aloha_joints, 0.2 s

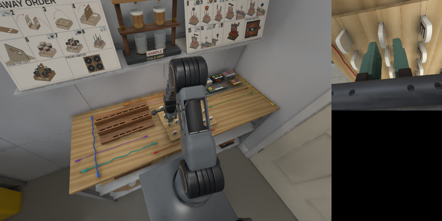R joints 11 39 115 1 26 -103, 456 -74 90, 0 0 -100, 100 2 0, 21. Torso joints 543. Base. Camera 10 138 804, 57 -24 -79, -38 -92 0
[0.188, 0.686, 2.011, 0.011, 0.445, -1.791, 0.23, 0.543, 0.000, 0.000, 0.000]

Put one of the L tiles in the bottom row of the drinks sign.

[0.192, 0.706, 2.024, 0.011, 0.412, -1.796, 0.23, 0.543, 0.000, 0.000, 0.000]
